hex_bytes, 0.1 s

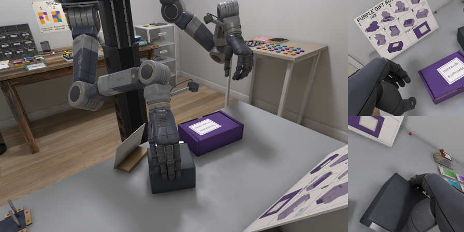R -27 405 472, 0 100 0, 18 0 -98, 96, tips 16 -21 119, 21 110 122, 4 108 125, -13 108 121, -28 103 103. L 193 275 760, -19 97 -12, -47 2 88, 30, tips 15 -25 125, 21 -70 125, 4 -70 126, -13 -70 122, -28 -71 109. Base. Camera 473, -2 50 87, 100 5 0

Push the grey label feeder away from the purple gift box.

81D82D7F57F980378A0008008008008008008008008008008057DD80C8008008008048057FE800800800AF78008008008008008008008008008008008008008008007FF8007FD
